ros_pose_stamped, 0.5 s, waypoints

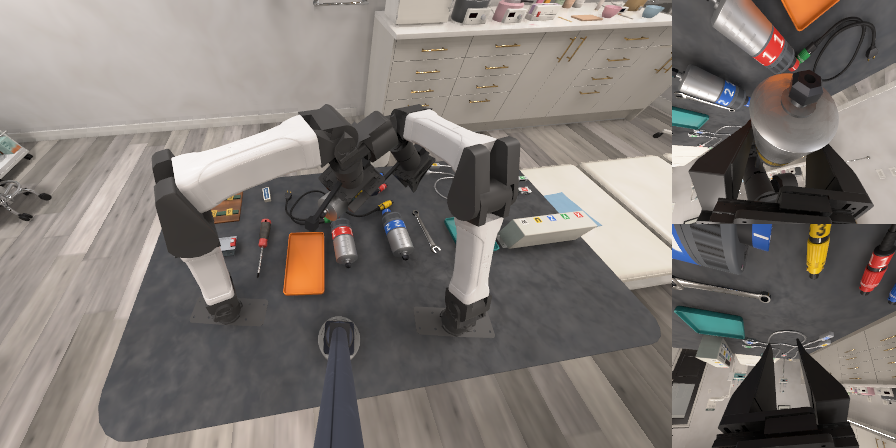R 442 -212 111, 23 -55 -80, 80 57 -16, 32. L 297 7 203, 50 -13 -86, 63 74 25, 65. Camera -87 3 635, 58 3 -81, 5 -100 0
right_pose: {position: {x: 0.4423, y: -0.2116, z: 0.1115}, orientation: {x: 0.411, y: 0.855, z: -0.210, w: 0.237}}
right_gripper: {position: 0.0322}
left_pose: {position: {x: 0.2970, y: 0.0069, z: 0.2035}, orientation: {x: 0.362, y: 0.893, z: 0.034, w: 0.266}}
left_gripper: {position: 0.0649}

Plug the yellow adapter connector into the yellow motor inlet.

right_pose: {position: {x: 0.4428, y: -0.1454, z: 0.0677}, orientation: {x: 0.411, y: 0.856, z: -0.208, w: 0.235}}
left_pose: {position: {x: 0.2948, y: 0.0453, z: 0.2185}, orientation: {x: 0.514, y: 0.812, z: 0.053, w: 0.272}}
left_gripper: {position: 0.0545}
